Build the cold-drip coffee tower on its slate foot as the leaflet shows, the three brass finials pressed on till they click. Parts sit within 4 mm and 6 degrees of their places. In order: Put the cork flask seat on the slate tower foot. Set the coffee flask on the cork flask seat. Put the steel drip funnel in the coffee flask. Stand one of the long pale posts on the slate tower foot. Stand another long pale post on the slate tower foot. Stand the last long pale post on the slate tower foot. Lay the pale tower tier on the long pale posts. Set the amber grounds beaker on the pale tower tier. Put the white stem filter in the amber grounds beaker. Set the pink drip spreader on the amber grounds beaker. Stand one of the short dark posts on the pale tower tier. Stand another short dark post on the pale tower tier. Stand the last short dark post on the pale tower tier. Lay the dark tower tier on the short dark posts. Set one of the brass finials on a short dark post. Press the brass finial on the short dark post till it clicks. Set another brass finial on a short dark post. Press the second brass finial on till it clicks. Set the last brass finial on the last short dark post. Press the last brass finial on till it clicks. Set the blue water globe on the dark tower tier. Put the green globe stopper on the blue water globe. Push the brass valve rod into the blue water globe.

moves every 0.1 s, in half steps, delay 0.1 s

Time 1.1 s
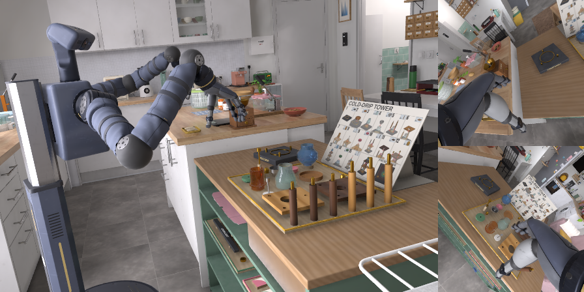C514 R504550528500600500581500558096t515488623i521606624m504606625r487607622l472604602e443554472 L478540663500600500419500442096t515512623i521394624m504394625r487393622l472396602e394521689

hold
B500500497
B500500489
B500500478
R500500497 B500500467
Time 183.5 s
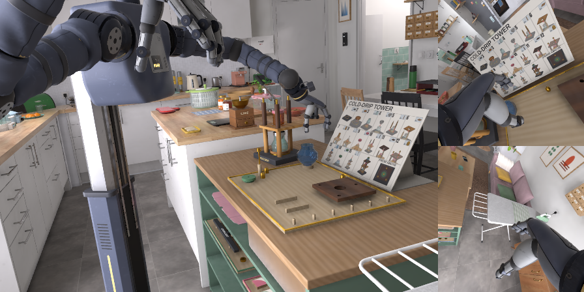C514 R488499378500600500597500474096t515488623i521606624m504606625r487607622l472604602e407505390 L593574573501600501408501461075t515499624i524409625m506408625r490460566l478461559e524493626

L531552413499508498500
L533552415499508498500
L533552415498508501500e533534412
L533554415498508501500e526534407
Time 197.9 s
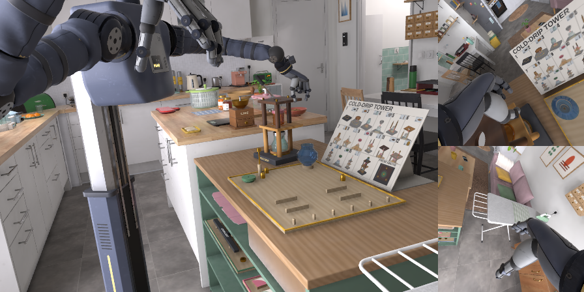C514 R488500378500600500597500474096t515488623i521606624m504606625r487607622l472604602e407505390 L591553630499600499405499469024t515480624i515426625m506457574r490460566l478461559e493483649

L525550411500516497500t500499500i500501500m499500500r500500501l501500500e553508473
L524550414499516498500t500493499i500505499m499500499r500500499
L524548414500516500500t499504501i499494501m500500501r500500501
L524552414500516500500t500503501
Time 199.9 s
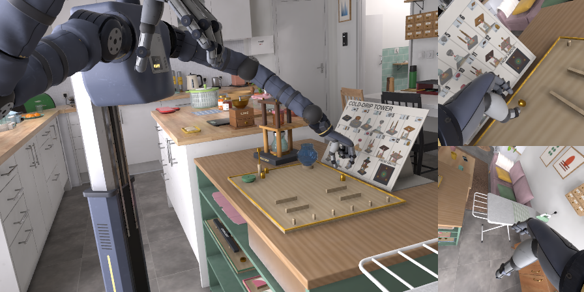C514 R488500378500600500597500474096t515488623i521606624m504606625r487607622l472604602e407505389 L611607560500600500400500508022t515479625i515428625m506457575r490460566l479461559e533512601

hold
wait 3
L500506500e502498493
L500514500502502499500
L499524498
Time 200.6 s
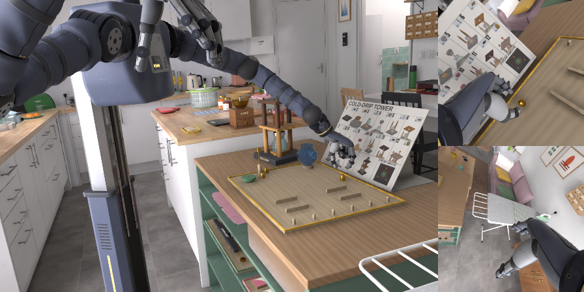C514 R488499378500600500597500474096t515488623i521606624m504606625r487607622l472604602e407505389 L611607561500600500400500508022t515479625i515428625m506457575r490460566l479461559e533512600

L499532498
L500536500
L500536500
L500528500
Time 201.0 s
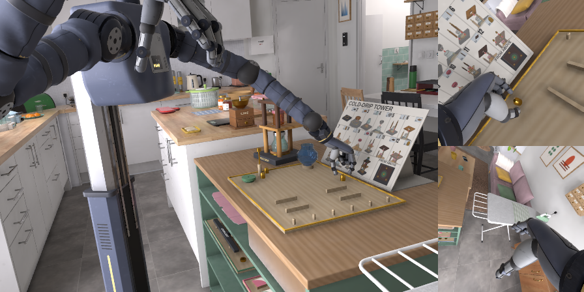C514 R488500378500600500597500474096t515488623i521606624m504606625r487607622l472604602e407505390 L611614560500600500400500509022t515479625i515428625m506457575r490460566l479461559e533516596

L500516500
L498508501
hold
hold
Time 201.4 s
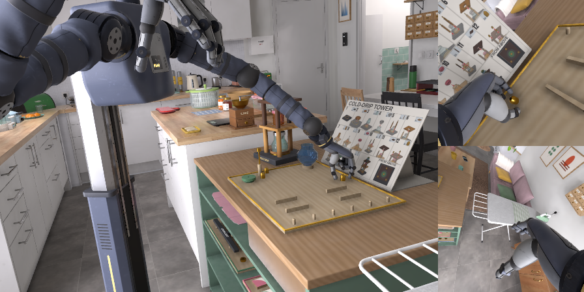C514 R488500378500600500597500474096t515488623i521606624m504606625r487607622l472604602e407505390 L611618560500600500400500509022t515479625i515428625m506457575r490460566l479461559e532519593

hold
Lt500490500i500508500
Lt500487500i500512500
Lt500487500i501512500
Lt500497499i500503499
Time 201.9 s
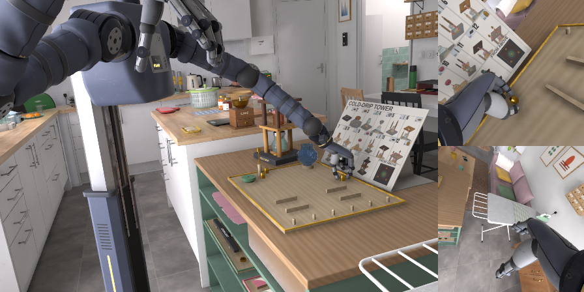C514 R488500378500600500597500474096t515488623i521606624m504606625r487607622l472604602e407505390 L611618560500600500400500509008t515469625i515436626m506457575r490460566l479461559e532519593

Lt500493497i501507497m500500498r500500498l500499499
Lt501488496i502511496m500500497r500500497l500500497
L500494500t501487496i502512496
L500482500m500500497r500500497l501500497
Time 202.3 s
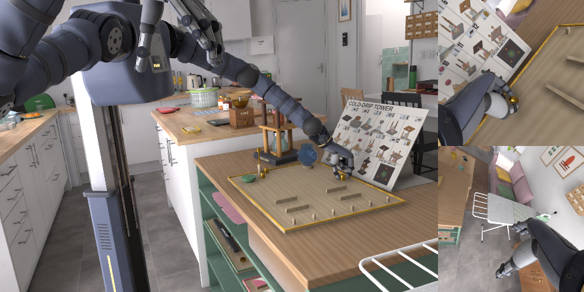C514 R488500378500600500597500474096t515488623i521606624m504606625r487607622l472604602e407505390 L611618560500600500400500509006t515468624i516438625m506457572r490460564l479461558e532519593

L501464502m500500497r500500497
L500448506i501511497m500500497r500500497l501499498e505460537
L496430517m500500497r500500497l500500498e504448554
L492416531500498500500t501490497i501510497m500500497l500500498e497442568
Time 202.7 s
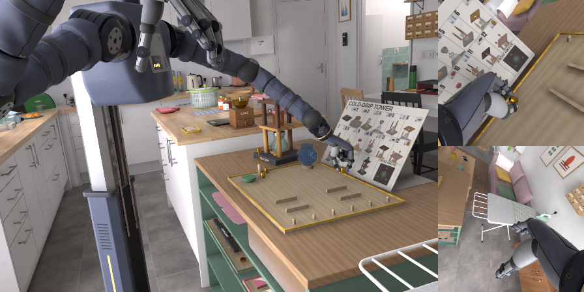C514 R488500378500600500597500474096t515488623i521606624m504606625r487607622l472604602e407505390 L611609561501600500400501509005t515467624i515438625m506456569r490460561l479460555e533514598

L489410543500494500500t501492498i501509498m500500497r500499497l500500498e488440573
L485412554498490501500t501490497i501510497m500500497l500499498
L483418564498486501500t501489497i502512496m500500497
L483422570500484500500r499499498l500499499
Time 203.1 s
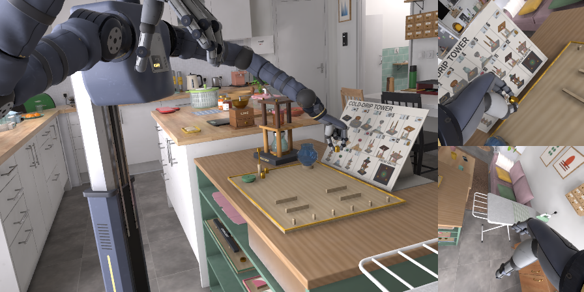C514 R488500378500600500597500474096t515488623i521606624m504606625r487607622l472604602e407505390 L608590571501600500400501503006t515467624i515438625m507456565r490459558l479460552e530502614

L482428575500484500500m500499498l500499499
L481434579500482503500i502511497r500499499
L480436582500480503500e457462555
L479440583500480500500r500498499e454464551
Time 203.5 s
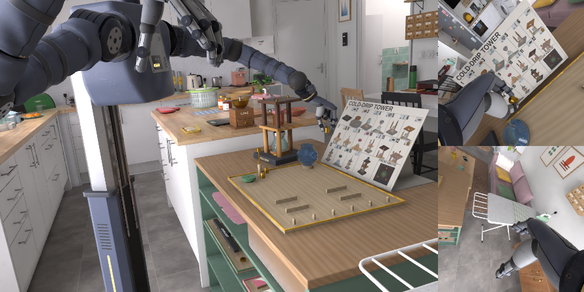C514 R488500378500600500597500474096t515488623i521606624m504606625r487607622l472604602e407505390 L604575588501600500401501489006t515468624i516438625m507455563r490458556l478459551e522493628

L479444586500478500500e453470547
L477446587501478502500t501493498i500507498e452476543
L477446587501478502500t501494498i500506498e450478540
L478448589500478500500t501496499i500504499m500500501r500501501l500500501
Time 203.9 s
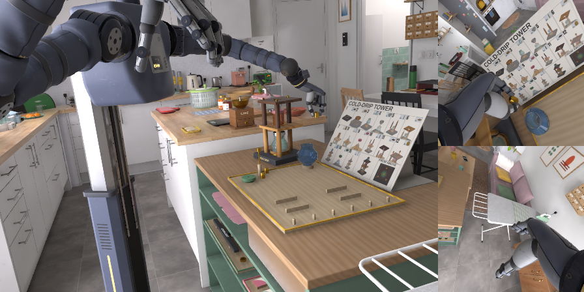C514 R488500378500600500597500474096t515488623i521606624m504606625r487607622l472604602e407505390 L599562607501600501404501473006t515468624i515438625m507455563r490457556l478459551e512487639

L480452591500478500500m500500502r500501502
L477452590500478500500l500500502
L477454590500480500500m500500502r500500502
L478454592500480500500t500494499i501506499
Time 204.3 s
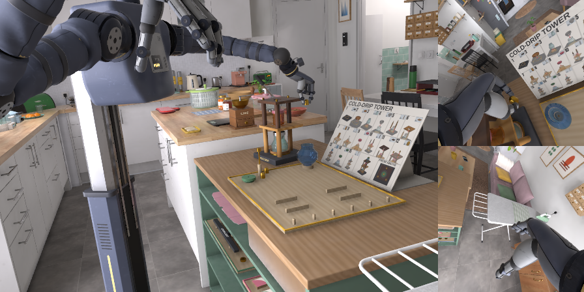C514 R488500378500600500597500474096t515488623i521606624m504606625r487607622l472604602e407505390 L594552626501600500409501458007t516468624i515437625m507455564r490458557l478459552e500483646

L477456593501480502500
L477460593501482502500
L478464595500484500500
L478470595500486500500
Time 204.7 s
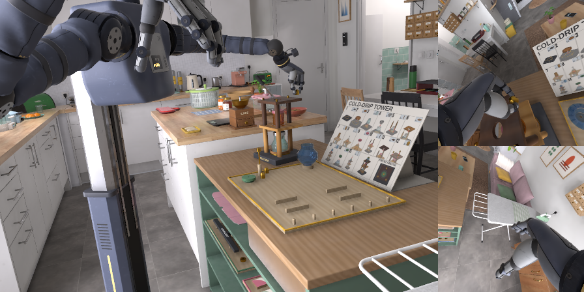C514 R488500378500600500597500474096t515488623i521606624m504606625r487607622l472604602e407505390 L589543646501600501416501446007t515468624i515437626m507455565r490458559l478459553e491482650

L478484589500488500500
L481500574500492500500
L487512553
L494520526
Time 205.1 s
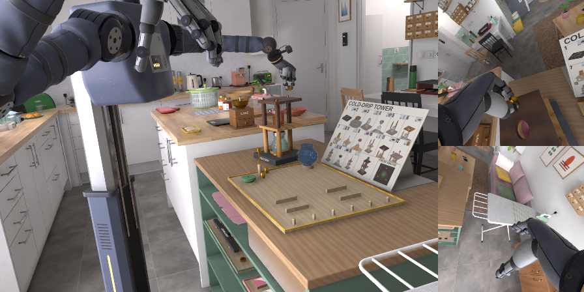C514 R488499378500600500597500474096t515488623i521606624m504606625r487607622l472604602e407505390 L585540664501600500420501439007t515468624i515437626m507455565r490458559l478459553e485481652

L498518510
L498510501
hold
hold
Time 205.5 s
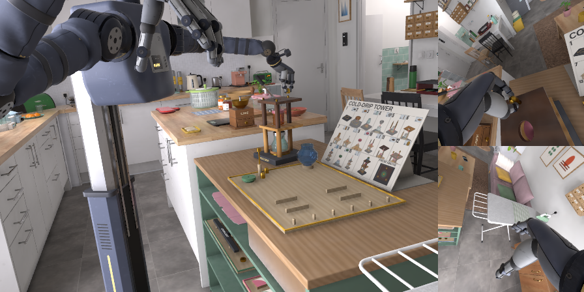C514 R488500378500600500597500474096t515488623i521606624m504606625r487607622l472604602e407505390 L584543666501600500420501439007t515468624i515437626m507455565r490458559l478459553e484481652

hold
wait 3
L502502499498500504500
L503506500497500505500
L504508502497500505500
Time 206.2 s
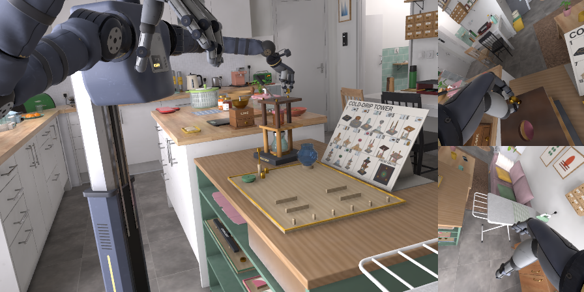C514 R488500378500600500597500474096t515488623i521606624m504606625r487607622l472604602e407505390 L584544666499600500420500439007t515468624i515437626m507455565r490458559l478459553e485481652

L503508500497500505500
L500508500498500504500
L498508501
L500508500
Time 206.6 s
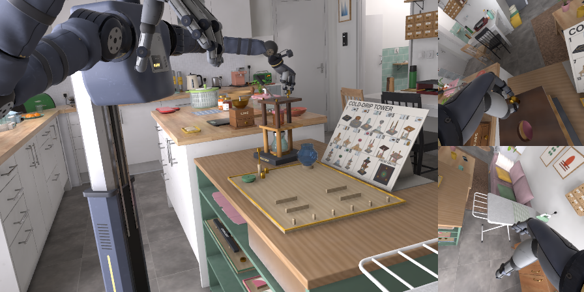C514 R488500378500600500597500474096t515488623i521606624m504606625r487607622l472604602e407505390 L584545666496600498421495439007t515468624i515437626m507455565r490458559l478459553e487481652

L500508500
L500510500
L500510500
L500508500
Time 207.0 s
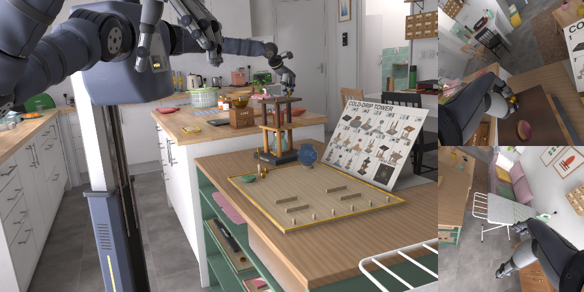C514 R488500378500600500597500474096t515488623i521606624m504606625r487607622l472604602e407505390 L584547666496600498421495440007t515468624i515437626m507455565r490458559l478459553e488481651

L500506500
hold
hold
Lt501494498i501507497
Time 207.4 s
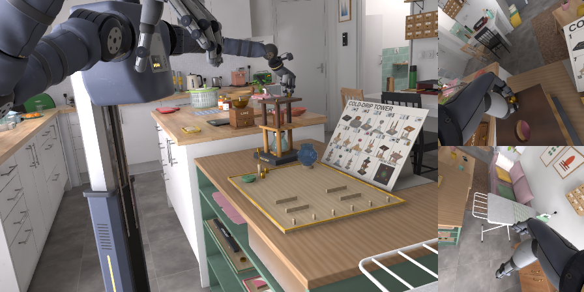C514 R488500378500600500597500474096t515488623i521606624m504606625r487607622l472604602e407505390 L584548666496600498421495439007t515468624i515438626m507455565r490458559l478459553e488482651

Lt501495499i501506498r500500499
Lt500495499i500505499
Lt500498499i500501500r499500500
Lt499500500i500499501r500500501
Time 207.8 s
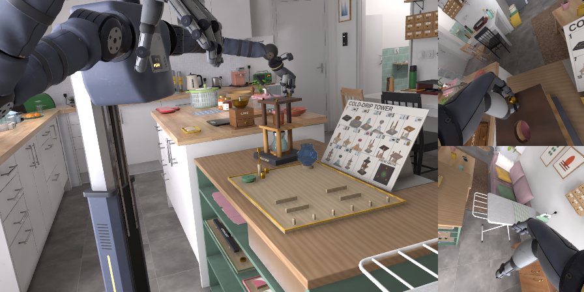C514 R488500378500600500597500474096t515488623i521606624m504606625r487607622l472604602e407505390 L584549666496600498421495439007t516469625i516438625m507455565r490458558l478459553e488482651

L500500500t500502500i500497500
L501496502t500503500i500496500
L501480502497500500500t500503500
L498468501
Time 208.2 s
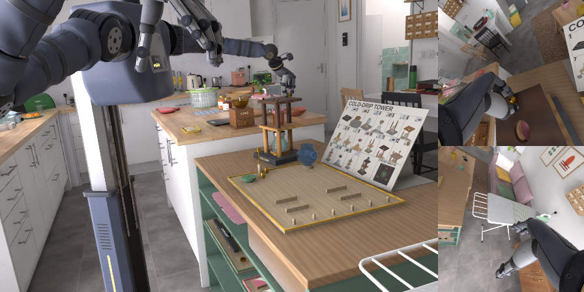C514 R488500378500600500597500474096t515488623i521606624m504606625r487607622l472604602e407505390 L584548666496600498420495440011t515471625i515435626m507455565r490458559l478459553e488482651

L497476500m500500502r500501501l500500501
L499490498r500500502l500500502
Lm500502505r500499503l501502504
Lr500499503l501502504
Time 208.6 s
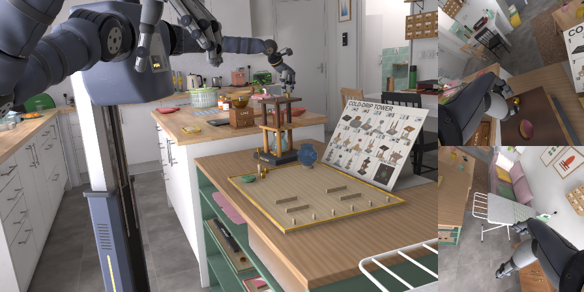C514 R488500378500600500597500474096t515488623i521606624m504606625r487607622l472604602e407505390 L584544666496600497421495440013t515473625i515433626m507456567r490458560l478459554e487481652

Lm500501504r500500502l500501502
Lr499500502l500500502
Lt500494500i500506500m499499504r500502504l500500502
Lr500502503
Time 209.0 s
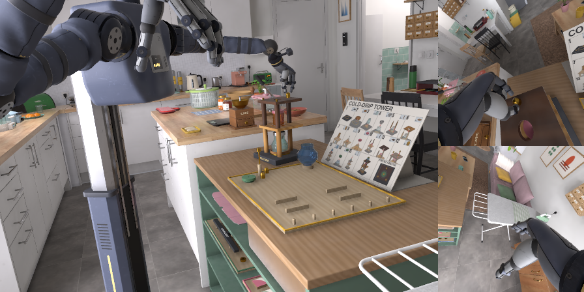C514 R488500378500600500597500474096t515488623i521606624m504606625r487607622l472604602e407505390 L584544666496600497421495440013t515473625i515433626m507457572r490458563l478460558e487481652

Li500506500
Lt500495500i501506500
Lt500495500i501506500
Lt500495500i501507500
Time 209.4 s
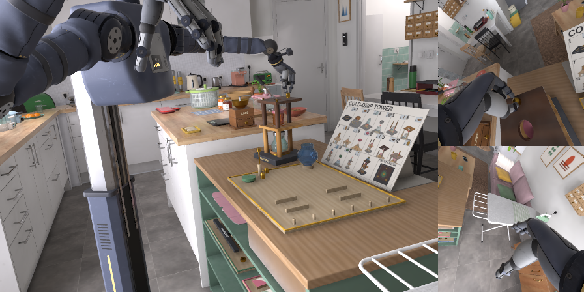C514 R488500378500600500597500474096t515488623i521606624m504606625r487607622l472604602e407505390 L584544666496600497421495440003t515466625i516440626m506457575r490459566l478461559e487481652

Lt500495500i501506500
Lt499495500i500505499
L500504500t500496500i500503499
L500512500t500493497i501509497m500500498r500500499l501500499
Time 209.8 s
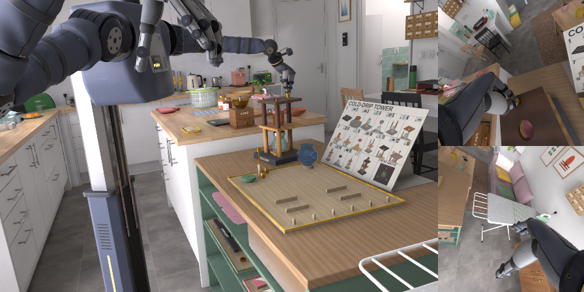C514 R488500378500600500597500474096t515488623i521606624m504606625r487607622l472604602e407505390 L584544666496600497421495440000t515461625i517447626m506456575r490460566l478461559e487481652

L498518501m500500497r500500498l501500498
L498524501t501492497i502510497r500500497
L500528503m500500497l500500498
L498530504
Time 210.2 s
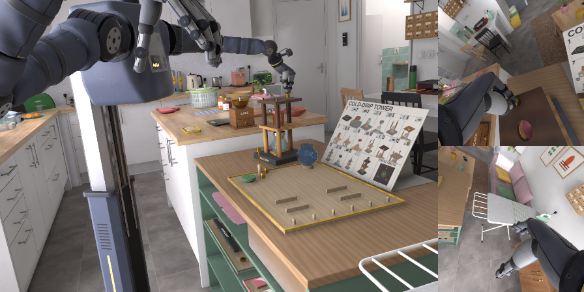C514 R487500377500600500597500474096t515488623i521606624m504606625r487607622l472604602e407505390 L584544666497600497420496440000t515461624i517449626m506456572r490460564l479461558e487481651

L498532504
hold
hold
hold
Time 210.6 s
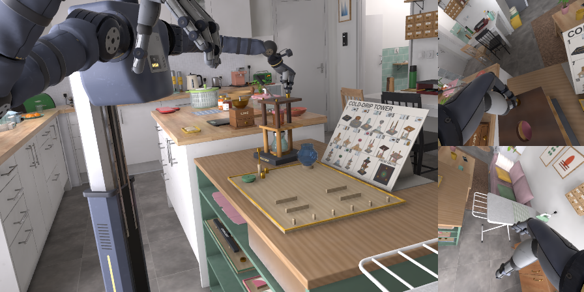C514 R487500377500600500597500474096t515488623i521606624m504606625r487607622l472604602e407505390 L585545666498600497421496439000t514461624i517449625m506456570r490460563l479461557e487481651

L498516504t501494498i500505498m500500501
L498502504t501504500i499495501m500500502r500500501l500500501
L501500504t501514500i498482501m500500504r500500502l500500502
L500500503t501517500i498478501
L497498500t500515500i498477499r500500502l500500502
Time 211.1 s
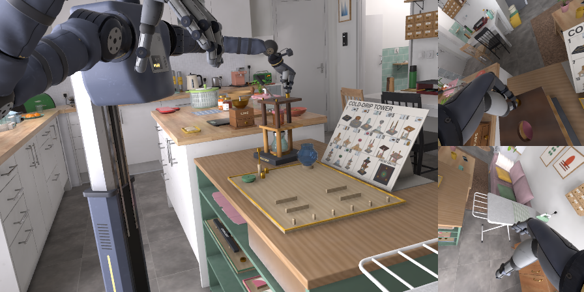C514 R488500378500600500597500474096t515488623i521606624m504606625r487607622l472604602e407505390 L585544666496600497421495440000t515465624i517446626m506457572r490460564l478461558e487481651

L496492498t500507500i499490499
L499484498i500498499
L502476499
L496464493
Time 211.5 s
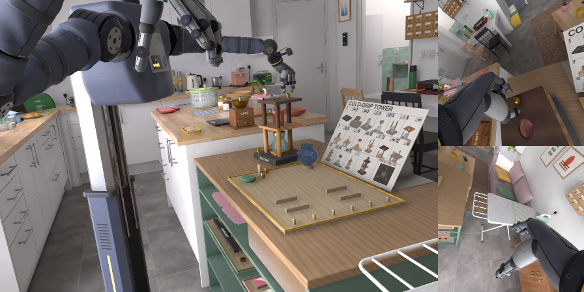C514 R488500378500600500597500474096t515488623i521606624m504606625r487607622l472604602e407505390 L584543666496600497421495439023t515479624i515426626m506456574r490460566l478461559e487481652

L486458480
L470472452500508500500e464502510
Re500502500 L454494427500518500500e452506512
L447514416502526499500e447506511
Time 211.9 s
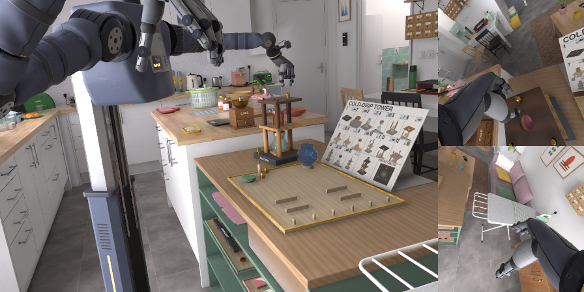C514 R488500378500600500597500474096t515488623i521606624m504606625r487607622l472604602e407505389 L581536661496600497419495441022t515479624i515427625m506456574r490460566l478461559e482481653

L449526415499530498500
L449536420498532501500
L452536425500534500500
L455538428499534498500
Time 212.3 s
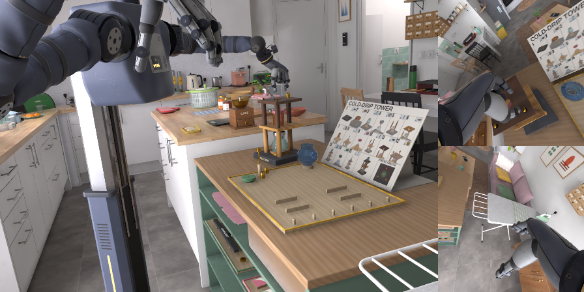C514 R488500378500600500597500474096t515488623i521606624m504606625r487607622l472604602e407505390 L570540643496600499409496460022t515479624i515427625m506456574r490460566l478461559e472481655

L458538431499536498500
L460538434500536500500e481500503
L461544439500534500500e487502503
L464550442499534498500e493500501
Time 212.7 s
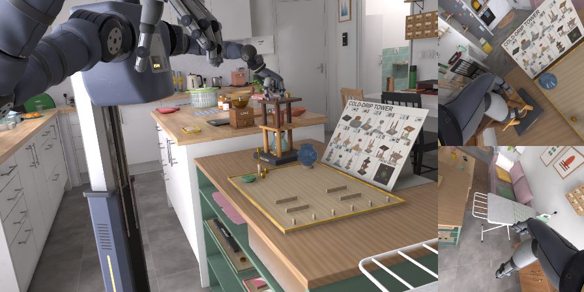C514 R488500378500600500597500474096t515488623i521606624m504606625r487607622l472604602e407505389 L561549628497600500401497485022t515479624i515427625m506456574r490460566l478461559e466481655

L466554445499534498500e501496502
L466562447500534500500e511498501
L467568449500534500500e521500500
L470578452499534498500e530506498
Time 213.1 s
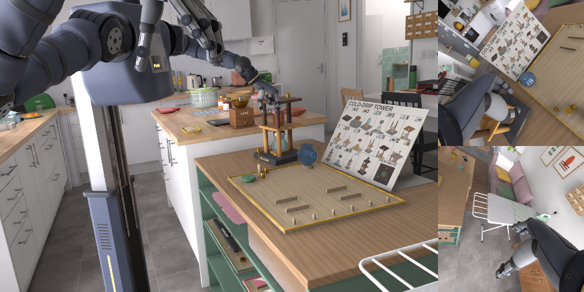C514 R488499378500600500597500474096t515488623i521606624m504606625r487607622l472604602e407505390 L553560616498600501401498511022t515479624i515427625m506456574r490460566l478461559e466480655

L474584457499534498500
L479592466500530500500
L484594472500524500500
L488588479500514500500e574512482
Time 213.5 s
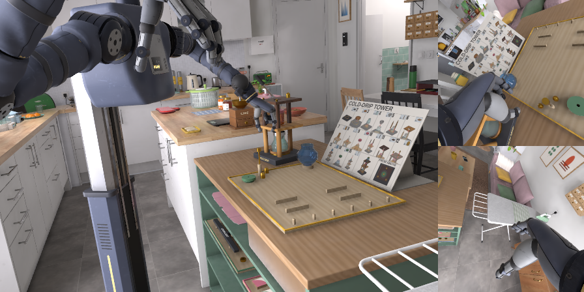C514 R488499378500600500597500474096t515488623i521606624m504606625r487607622l472604602e407505389 L548579606499600502406498535022t515479624i515427625m506456574r490460566l478461559e475482654

R500500500 L491578486500506500500
L492572491499504498500
L495568494
L496556495
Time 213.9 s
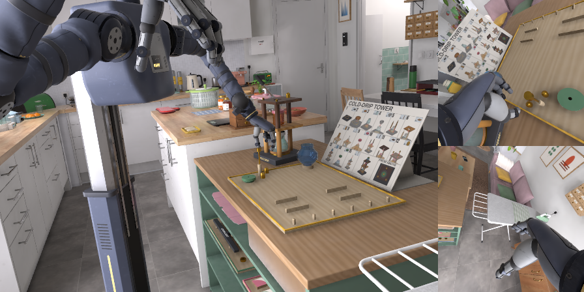C514 R488500378500600500597500474096t515488623i521606624m504606625r487607622l472604602e407505390 L545597603499600502409498542022t515479624i515427625m506456574r490460566l478461559e490486650

L500540497
L502524499
hold
hold
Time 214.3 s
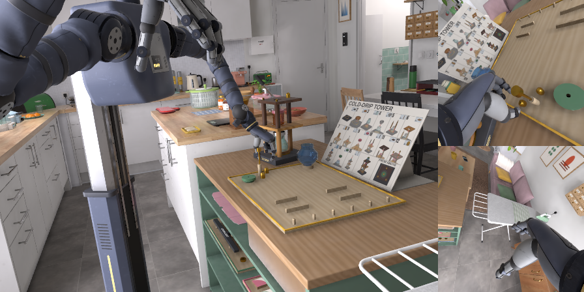C514 R488499378500600500597500474096t515488623i521606624m504606625r487607622l472604602e407505390 L545606602499600501409499542022t515479624i515427625m506456574r490460566l478461559e497491647

hold
hold
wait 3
L500506500
L498512501
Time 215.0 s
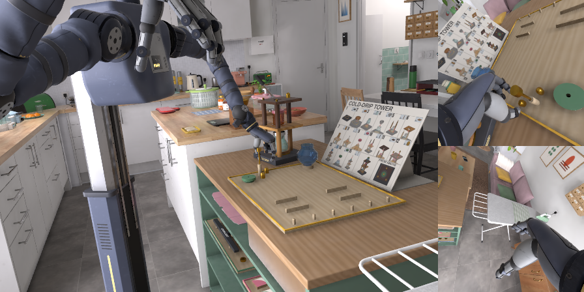C514 R488499378500600500597500474096t515488623i521606624m504606625r487607622l472604602e407505390 L545607602499600501409499542022t515479624i515427625m506456574r490460566l478461559e497491647

L498524501499502498500
L500534500
L497538500
L500536500
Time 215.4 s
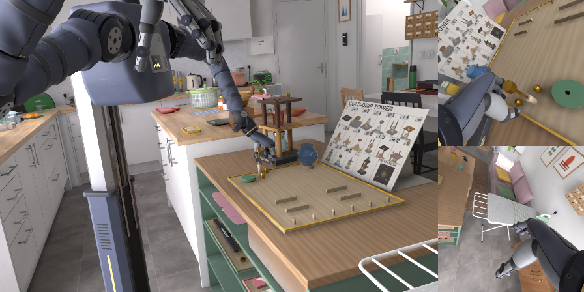C514 R488499378500600500597500474096t515488623i521606624m504606625r487607622l472604602e407505390 L545612602500600501410500543022t515479624i515427625m506456574r490460566l478461559e499495645

L500528500
L500518500
hold
hold
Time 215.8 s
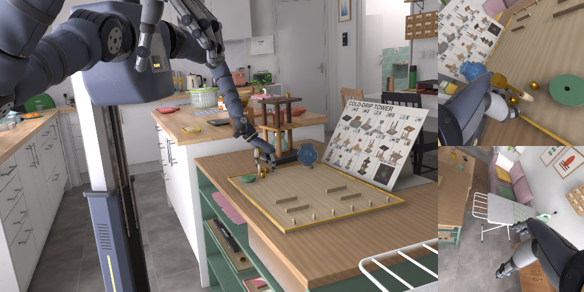C514 R488499378500600500597500474096t515488623i521606624m504606625r487607622l472604602e407505390 L545618602500600501410500543022t515479624i515427625m506456574r490460566l478461559e500499643

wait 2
Lt500491500i500507500
Lt500487500i500511500
Lt500487500i500511500
Lt500499500i500504500
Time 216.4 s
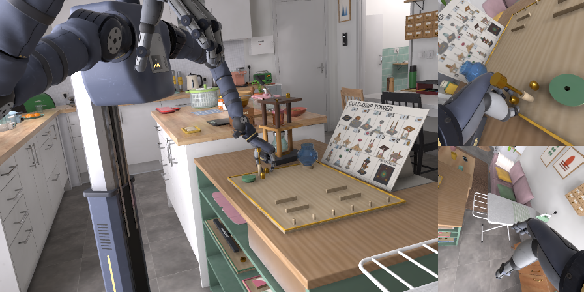C514 R488499378500600500597500474096t515488623i521606624m504606625r487607622l472604602e407505390 L545618602500600501410500543013t515472625i515433625m506456574r490460566l478461559e500499643

Lt500496498i500504498m500500499r500500499l501500499
Lt501490497i501509497m500500497r500500497l501500497
Lt501487496i501511497
L500500500m500500497r500500497
